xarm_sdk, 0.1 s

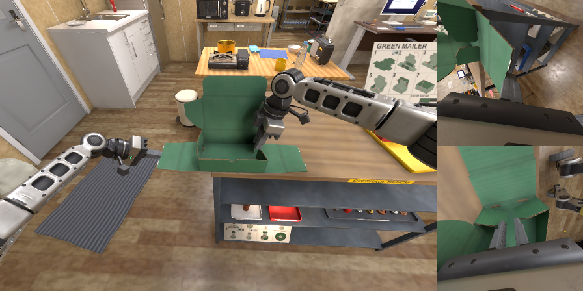R 514 -132 909, 2 18 -98, -100 2 -1, 18. L 529 203 832, 33 -74 -59, 1 63 -78, 0. Base. Head 0 46. Camera 120 0 1302, 70 -1 -72, -1 -100 0
right.set_servo_cartesian([514.3, -131.9, 909.2, -179.3, 10.3, -90.8])
right.set_gripper_position(140)
left.set_servo_cartesian([529.0, 203.2, 832.5, -127.1, 12.5, -165.3])
left.set_gripper_position(0)
base.move(0.0, 0.0, 0.0)
head.move(-0.4, 45.7)

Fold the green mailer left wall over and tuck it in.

right.set_servo_cartesian([512.3, -134.9, 900.0, -180.0, 9.7, -91.1])
right.set_gripper_position(155)
left.set_servo_cartesian([528.9, 197.0, 870.7, -132.8, 13.9, -166.5])
base.move(-0.1, 0.1, 0.0)
